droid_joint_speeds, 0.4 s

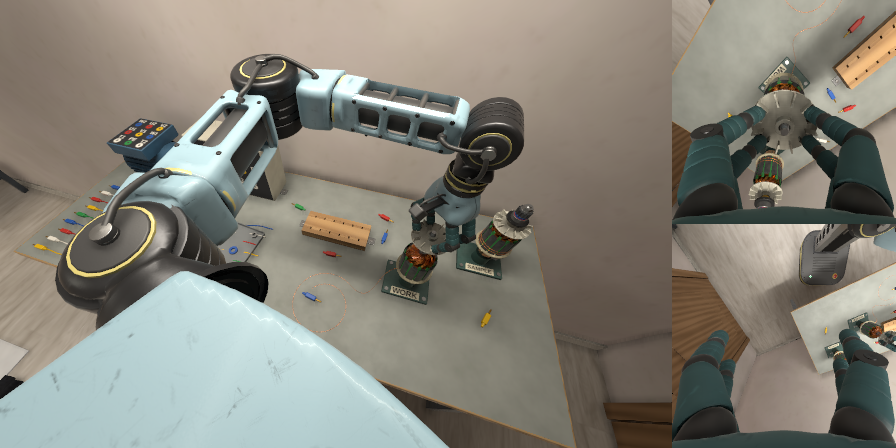R joints 24 145 4 91 -33 115 94, 272 -388 589, 0 0 -100, 0 100 0, 112, tips 19 -66 131, 19 66 131, -19 66 131, -19 -66 131. L joints 94 34 -91 106 -87 91 142, 436 87 240, 0 0 -100, 34 94 0, 39, tips 19 28 131, 19 -27 130, -19 -28 130, -19 29 131. Torso joints 774. Base. Head 42 54. Camera 107 48 645, 43 39 -81, 67 -74 0

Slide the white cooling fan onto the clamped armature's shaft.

[0.00, 0.00, 0.00, 0.00, 0.00, 0.00, 0.00, 0.00, 0.000, 0.000, 0.000, 0.000, 0.000, 0.000, 0.000, 0.000, 0.000, 0.000, 0.000, 0.000, -0.04, 0.00, -0.03, 0.01, -0.05, -0.04, 0.01, 0.79, 0.000, 0.000, 0.000, 0.000, 0.000, 0.000, 0.000, 0.000, 0.000, 0.000, 0.000, 0.000, 0.000, 0.000, 0.000, 0.000, 0.00, 0.00]
